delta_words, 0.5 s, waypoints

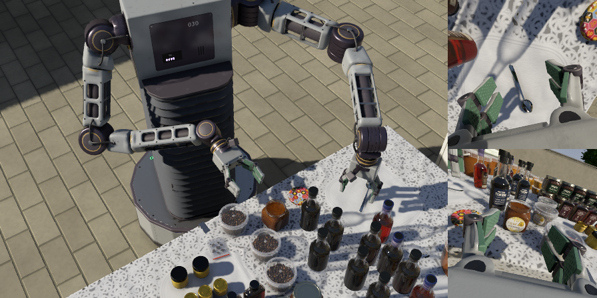R 32 1341 1071, 56 23 -80, -82 0 -58, 82. L 378 1338 1035, 0 100 -1, -87 0 49, 84. Camera 1419, -3 74 67, 100 4 0

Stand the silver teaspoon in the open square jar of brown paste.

R right 0 L right 32 down 44 near 7 tipright 1
